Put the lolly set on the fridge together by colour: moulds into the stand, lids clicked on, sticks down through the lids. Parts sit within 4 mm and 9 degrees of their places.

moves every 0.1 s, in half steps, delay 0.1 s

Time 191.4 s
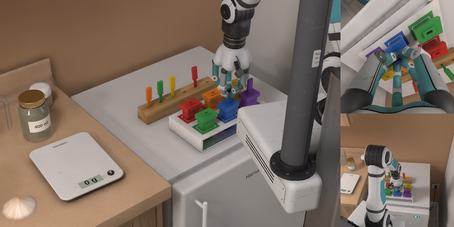C535 R540716588497600501436497577006t500490646i516494647m507510647r493509647l487495647e575572535

hold
R504496498m501500500r500500499
R504492498t500499499i501500499m501500499r500500499l500500499
R502476500t500497499i503499499m502502499r498502499l498499499
R496456502t500491500i507498500m505506500r495506500l494498500
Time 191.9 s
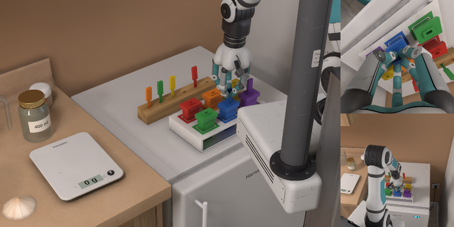C535 R540714588497600501436497577010t500488646i518493646m508511646r492511646l485495647e576572534

R469448513t500491500i508498500m506507500r494508500l493498500
R439452527t500494501i505499501m504505501r496505501l495499500
R414472542500500498500i501500501l498500500
R402490547498502498500i498501500
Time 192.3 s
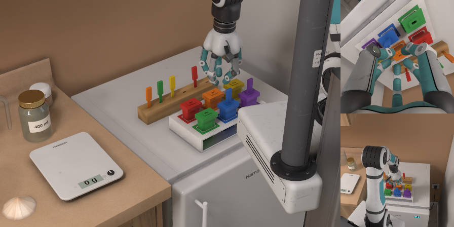C535 R528705593497600502436497577027t500479647i525492647m513518647r487517647l479493647e573572533

R398502547498502498500i497501500
R398508547i497501500
R400512547500502500500i497501500
R404516545500502500500
